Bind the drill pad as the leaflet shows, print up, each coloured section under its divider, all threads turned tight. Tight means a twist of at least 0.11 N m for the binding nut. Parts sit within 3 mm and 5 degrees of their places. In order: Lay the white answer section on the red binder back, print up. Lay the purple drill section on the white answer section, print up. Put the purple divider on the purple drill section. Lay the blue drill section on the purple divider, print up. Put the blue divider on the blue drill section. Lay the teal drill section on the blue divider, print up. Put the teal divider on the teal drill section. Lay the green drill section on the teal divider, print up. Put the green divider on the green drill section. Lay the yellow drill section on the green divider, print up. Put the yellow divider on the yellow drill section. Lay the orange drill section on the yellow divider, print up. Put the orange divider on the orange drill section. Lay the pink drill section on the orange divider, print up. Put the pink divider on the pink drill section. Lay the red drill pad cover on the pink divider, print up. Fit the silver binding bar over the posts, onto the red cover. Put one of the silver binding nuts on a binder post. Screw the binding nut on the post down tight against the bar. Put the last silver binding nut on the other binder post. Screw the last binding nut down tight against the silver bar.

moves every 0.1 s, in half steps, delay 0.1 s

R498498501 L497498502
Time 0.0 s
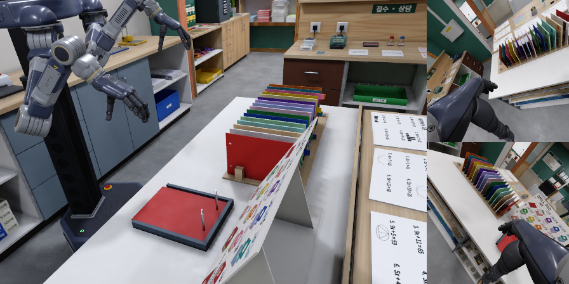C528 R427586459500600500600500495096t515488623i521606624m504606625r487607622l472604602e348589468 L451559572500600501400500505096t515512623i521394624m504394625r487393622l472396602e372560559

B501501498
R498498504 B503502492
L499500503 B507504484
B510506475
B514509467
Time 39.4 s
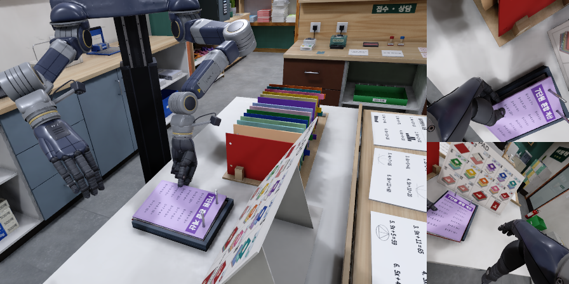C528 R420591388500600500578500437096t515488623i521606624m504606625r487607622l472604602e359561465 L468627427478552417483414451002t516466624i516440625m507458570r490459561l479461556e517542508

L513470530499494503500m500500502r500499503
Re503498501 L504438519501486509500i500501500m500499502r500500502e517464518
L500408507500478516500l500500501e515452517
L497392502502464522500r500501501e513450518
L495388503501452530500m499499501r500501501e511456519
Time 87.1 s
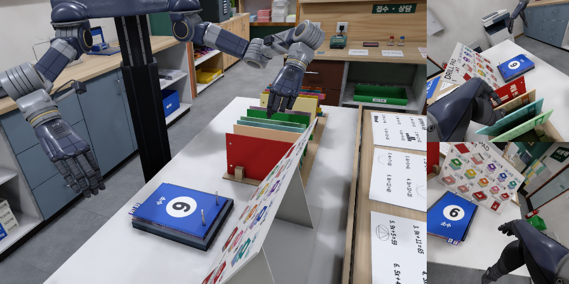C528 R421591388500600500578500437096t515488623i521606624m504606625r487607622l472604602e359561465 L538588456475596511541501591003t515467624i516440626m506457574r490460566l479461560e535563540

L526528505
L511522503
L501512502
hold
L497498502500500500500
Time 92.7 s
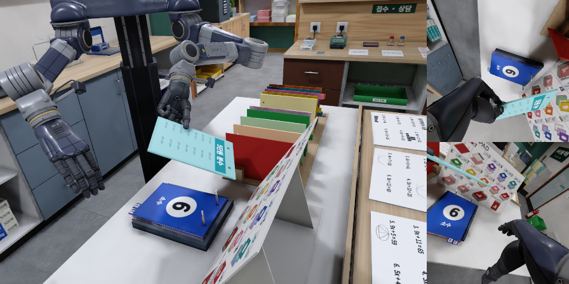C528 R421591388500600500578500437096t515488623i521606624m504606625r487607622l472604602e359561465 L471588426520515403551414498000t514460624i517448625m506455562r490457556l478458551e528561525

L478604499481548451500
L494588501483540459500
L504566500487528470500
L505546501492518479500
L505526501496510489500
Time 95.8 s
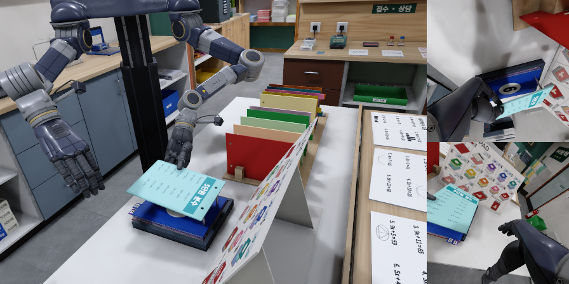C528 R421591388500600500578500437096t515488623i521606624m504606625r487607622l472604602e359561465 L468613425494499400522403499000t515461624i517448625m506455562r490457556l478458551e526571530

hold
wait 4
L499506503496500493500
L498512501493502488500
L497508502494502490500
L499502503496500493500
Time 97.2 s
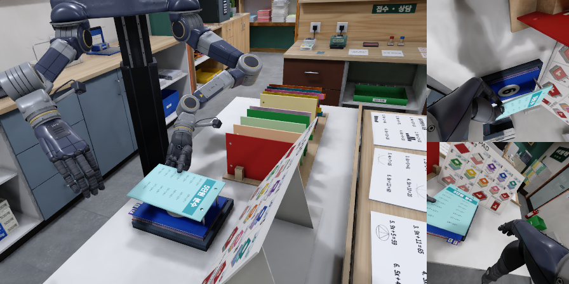C528 R421591388500600500578500437096t515488623i521606624m504606625r487607622l472604602e359561465 L468616425494496400515401503000t516461624i517448625m506455562r490457556l478458551e524576530

L498518501503500501500
L498518501504500500500
L499518503504500500500
L499516503504500500500
L499516503505500501500
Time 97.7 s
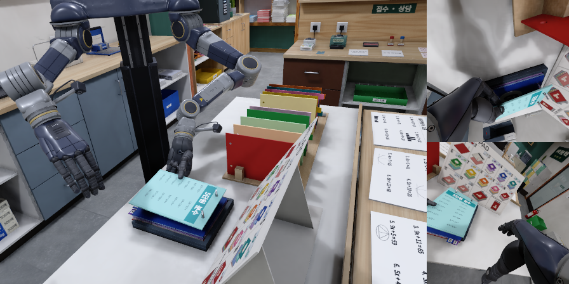C528 R421591388500600500578500437096t515488623i521606624m504606625r487607622l472604602e359561465 L467622425494500400515401499000t516461624i517448625m506455562r490457556l478458551e523576529

L500510500504500500500
L500504500
hold
hold
hold
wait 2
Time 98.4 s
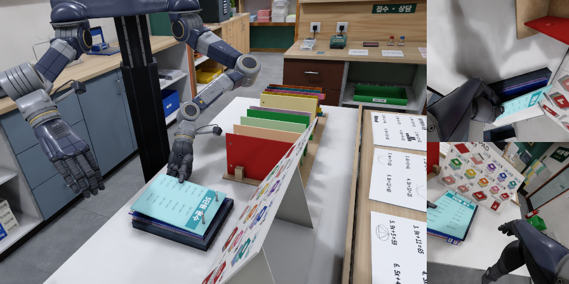C528 R421591388500600500578500437096t515488623i521606624m504606625r487607622l472604602e359561465 L467624425494503400515401497000t516461624i517448625m506455562r490457556l478458551e523575528

L499498503502502499500t503484494i503515494
L501498502505504497500t500499500i500501500
L500498500518510492500t500502500i499499500
L502498499534516482500t500503500i498498499e501390430
L504494495541520476500t500503499i499497499e486394429
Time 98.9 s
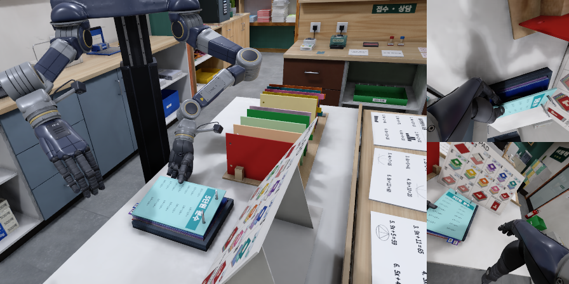C528 R421591388500600500578500437096t515488623i521606624m504606625r487607622l472604602e359561465 L467625425487517402507402482000t515464625i517448626m506455562r490457556l478458551e524562520

L503492494546522475500t501504499i499491499m500501503r500501502l500501501e472414437
L500494500543520479500t500503500i499491498m500501506r500500504l501503503e467436448
L500494504535518481500i499492498m500501504r500501504l500501504
L505496516523512489500t500500501i499495499m500501507l500501503
L509496527t500499500r500503504l501500505
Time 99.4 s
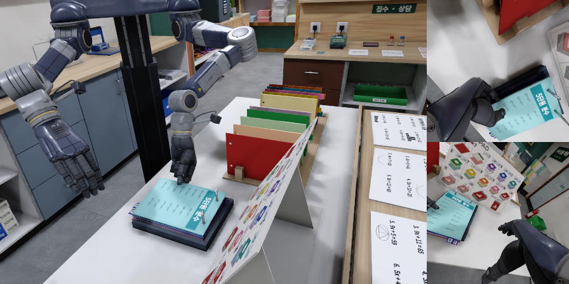C528 R420591388500600500578500437096t515488623i521606624m504606625r487607622l472604602e359561465 L468625426478551417484414452005t515468624i516438623m507456569r490458560l478460554e518547509

L512490532i499498501m500500505r500502504
L513480530499494503500i500502501r500501505l501500504
L507456519500484507500i500504501m500500502r500500502
L500430507501474513500i500504501r500500502e509468507
L495412503501458521500e506460503
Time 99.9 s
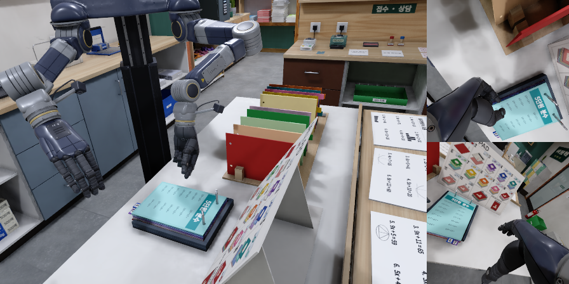C528 R421591388500600500578500437096t515488623i521606624m504606625r487607622l472604602e359561465 L470616431485551415494414449004t516466624i515438625m507457574r490460566l479461560e523541514

L494402501499444526500e501460502
L496402505502434531500i500501500e502466503
L501404509502428536500e504468507
L516416523503424537500e514468520
L531434540506424538500e525476534
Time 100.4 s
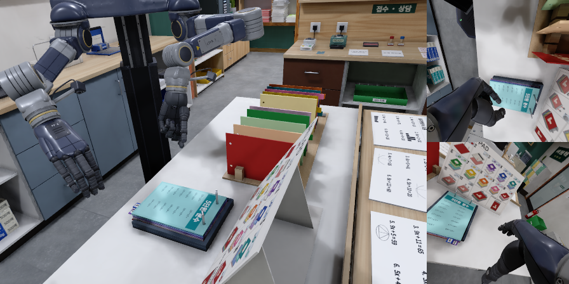C528 R421591388500600500578500437096t515488623i521606624m504606625r487607622l472604602e359561465 L472591434522554419549422461003t515466624i515440626m507457574r490460566l479461560e525531516

L553454559509424539500e540486556
L572472578510424541500e551498579
L589486592514426543500e558510603
L597492598516430544500e554516619
L601496601516430544500e545520631
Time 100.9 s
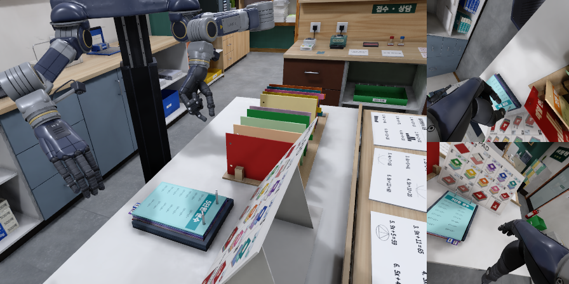C528 R421591388500600500578500437096t515488623i521606624m504606625r487607622l472604602e359561465 L494584456544576452587452503003t515466624i515440626m507457574r490460566l479461560e539531541

L604498601519430544500e530528631
L605496600521432548500e517534632
Re504500500 L608496601521434548500e503532624
L612498599522436550500e493528611
L613498598522436550500e485526597
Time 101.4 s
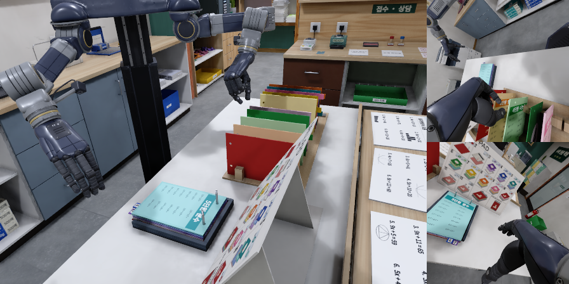C528 R421591388500600500578500437096t515488623i521606624m504606625r487607622l472604602e359561465 L522584485522597491583486554003t515466624i515440626m507457574r490460566l479461560e542539576

L613498598521438548500e481524578
L613500601522442545500e480516565
L613504601518450538500e483506547
L613510601515460529500e488508530
L609514598511472519500e495504512
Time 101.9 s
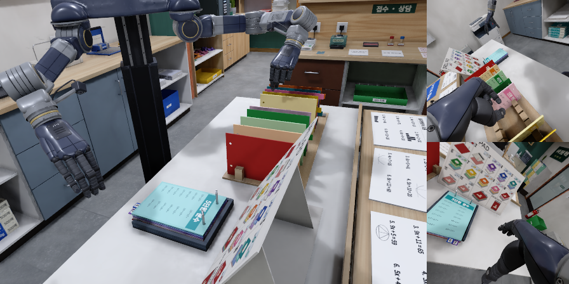C528 R421590388500600500578500437096t515488623i521606624m504606625r487607622l472604602e359561465 L552585512482598509548501588003t515466624i515440626m507457574r490460566l479461560e537543594

L604522594507484512500e502494496
L590524582505492504500e506492487
L575524568e508498479
L552522548e511504475
L532520530e508504479
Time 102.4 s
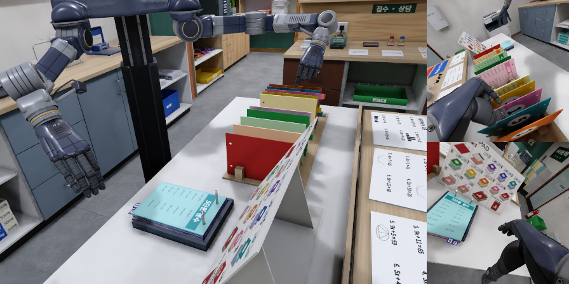C528 R421591388500600500578500437096t515488623i521606624m504606625r487607622l472604602e359561465 L575591533474596511540501592003t515466624i515440626m507457574r490460566l479461560e538543592

L515514514
hold
L498500501
hold
L498500501500500500500
hold
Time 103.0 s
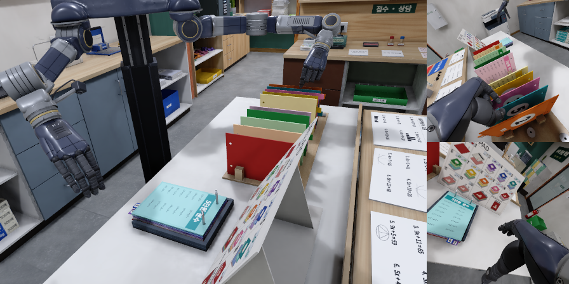C528 R421591388500600500578500437096t515488623i521606624m504606625r487607622l472604602e359561465 L577594534475596511541500591003t515466624i515440626m507457574r490460566l479461560e539544590

hold
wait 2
L496496500
L494496501
hold
hold
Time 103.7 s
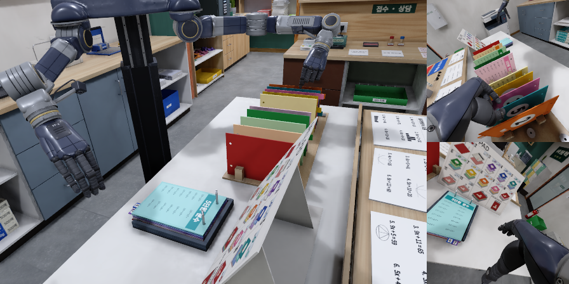C528 R421591388500600500578500437096t515488623i521606624m504606625r487607622l472604602e359561465 L577593534475596511541500591003t515466624i515440626m507457574r490460566l479461560e539544590

L496506500
L496514500
L496522500
L497526502
L497522502
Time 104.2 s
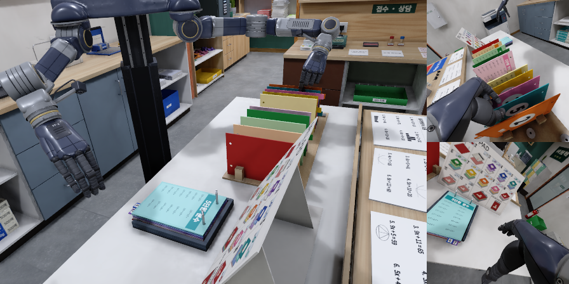C528 R421591388500600500578500437096t515488623i521606624m504606625r487607622l472604602e359561465 L577598534475596511541500591003t515466624i515440626m507457574r490460566l479461560e538546590

L497516502
L497508502
hold
hold
Lt500497500i501505500
Lt500496500i501506500
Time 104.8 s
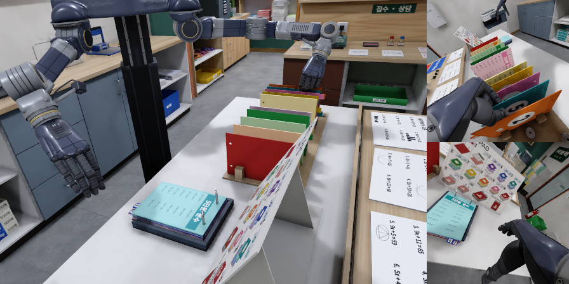C528 R421591388500600500578500437096t515488623i521606624m504606625r487607622l472604602e359561465 L576601534475596511541500591002t516466624i516441626m507457574r490460566l479461560e538548590

Li501506500
Lt499496500i500506499
hold
Lt499496500
Lt501494498i501507498m500500499r500500499l500500499
Lt502486494i503516493m500500497r500500497l500500497
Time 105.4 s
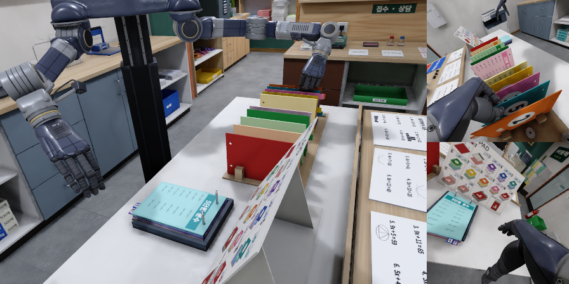C528 R421591388500600500578500437096t515488623i521606624m504606625r487607622l472604602e359561465 L576601534475596511541500591000t515461624i516447626m507457574r490460566l479461559e538548590

Lt503479490i505523489
L498494501i504521490m500500497r500500497l501500497
L498484501m500500497r500500497l501499498
L497464502m500500497r500500497l501499498e505480497
L497442502i504521490m500500497r500500497l500500498e503468501
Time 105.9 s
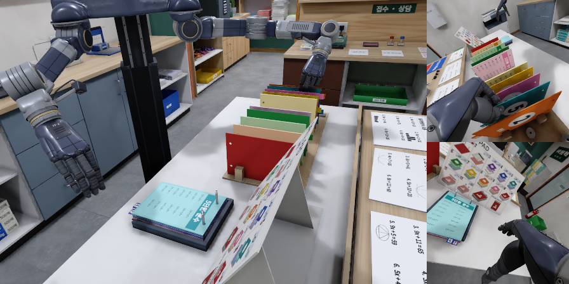C528 R421591388500600500578500437096t515488623i521606624m504606625r487607622l472604602e359561465 L577597534475596511541500591000t515460623i517449625m507457569r490460561l479460555e538546591

L497418502e505460497
Re502496499 L496398500m500500497r500499497l500500498e503452494
L496388500e502444492
L496386500m500500497l500499498e503444485
L494384497t503480492m500499498r499499498e503444477
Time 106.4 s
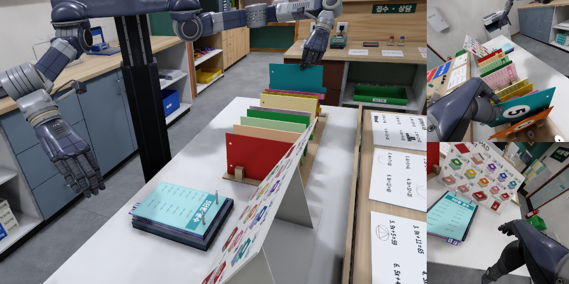C528 R421591388500600500578500437096t515488623i521606624m504606625r487607622l472604602e359561465 L576571534475596511541500591000t515460623i517449625m507457565r490459558l479460552e539533590

L488390491e500448477
L477402481500502500500e498452478
L467414471498506497500m500499499r500498499l500499499e499466482
L452432458494514490500e501488490
L442452448492520482500e504506495
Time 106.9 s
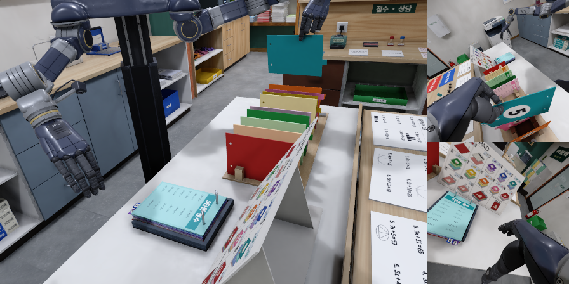C528 R421591388500600500578500437096t515488623i521606624m504606625r487607622l472604602e359561465 L570546527480597510546500589000t515460624i517449625m507455563r490457556l478458551e538522586

L430472439488530472500
L422484430483540463500
L415492427480548458500
L411498424477554453500e504502491
L411502424476556451500e505502485
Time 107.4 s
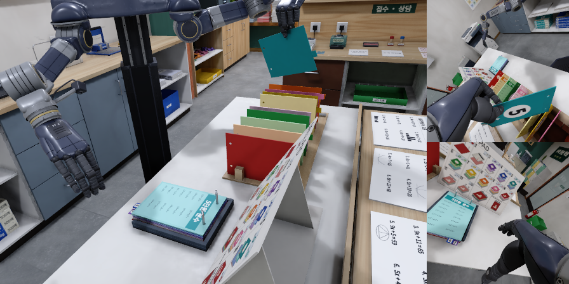C528 R421591388500600500578500437096t515488623i521606624m504606625r487607622l472604602e359561465 L551542507516599495575491565000t515460624i517449625m507455563r490457556l478458551e538524586

L412502426476558451500e507502477
L413504428476558451500e509504472
L415510427476556451500e511508463
L416520429474556452500e511512459
L416530429475558454500e511516456
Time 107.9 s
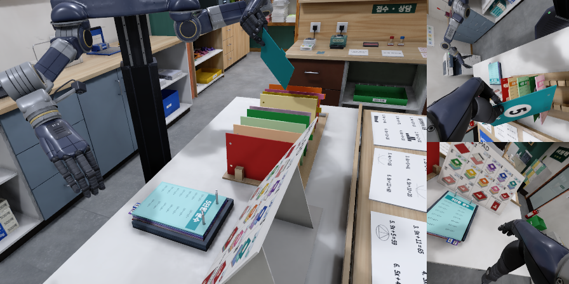C528 R421591388500600500578500437096t515488623i521606624m504606625r487607622l472604602e359561465 L529544486546578457589461525000t515460624i517449625m507455563r490457556l478458551e541525578

L419546429475556454500e511524452
L421560428475556454500e511530452
L423574429476558456500e509536448
L423584429476558456500
L422592427475556457500
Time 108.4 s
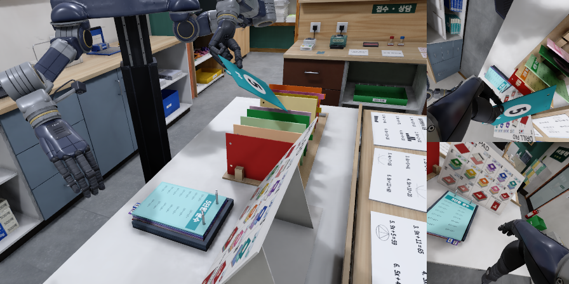C528 R421591388500600500578500437096t515488623i521606624m504606625r487607622l472604602e359561465 L507560464539544419569428494000t515460624i517449625m507455563r490457556l478458551e543533564

L424596426475556457500t504480491
Re504500500 L426598425477554458500e492548428
L426598425478552459500
L427596427481546465500
L431596429485536471500
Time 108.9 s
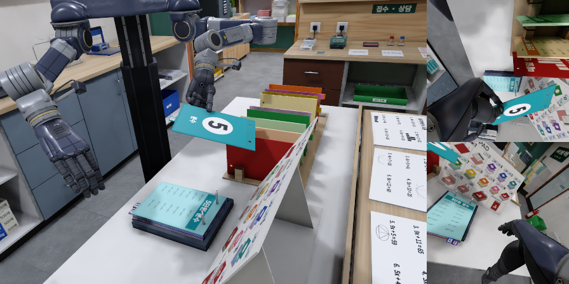C528 R421591388500600500578500437096t515488623i521606624m504606625r487607622l472604602e359561465 L485585442505515401532406487000t515460623i517449625m507455563r490457556l478458551e540547544

L435590434490526478500
L442582441494516485500
L454570453498508492500
L465558465
L479542475
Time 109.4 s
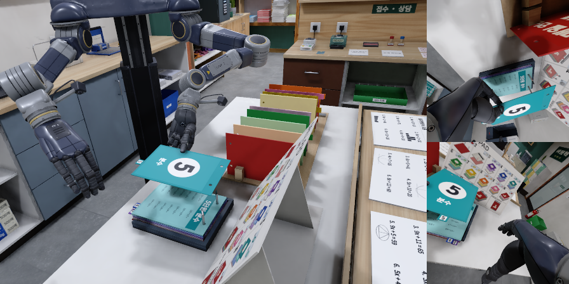C528 R421591388500600500578500437096t515488623i521606624m504606625r487607622l472604602e359561465 L469604427491510401519402489000t515460623i517449625m507455563r490457556l478458551e530560527

L487528487500500500500
L494514494
L499506498
hold
L501500502
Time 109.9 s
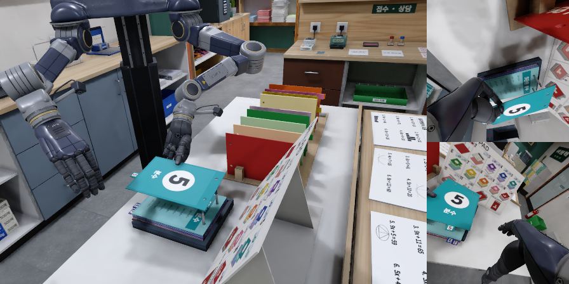C528 R421591388500600500578500437096t515488623i521606624m504606625r487607622l472604602e359561465 L467608425491510401519402489000t515460623i517449625m507455563r490457556l478458551e527562525

hold
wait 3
L502498503
hold
hold
L501500502
